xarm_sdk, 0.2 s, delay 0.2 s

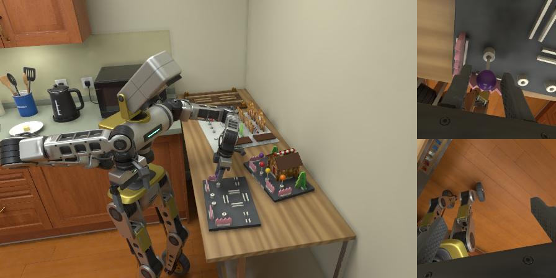R 288 -319 302, 0 0 -100, 0 -100 0, 110. L 335 143 81, -22 -13 -97, 58 -81 -2, 39. Base. Camera 851 -803 914, -44 74 -51, 87 49 -3
right.set_servo_cartesian([287.6, -318.8, 301.7, -180.0, 0.0, 0.0])
right.set_gripper_position(850)
left.set_servo_cartesian([334.9, 143.2, 80.5, -178.6, 15.0, 35.8])
left.set_gripper_position(304)
base.move(0.0, 0.0, 0.0)

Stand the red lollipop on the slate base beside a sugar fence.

left.set_servo_cartesian([325.3, 158.8, 122.0, -178.6, 15.0, 36.3])
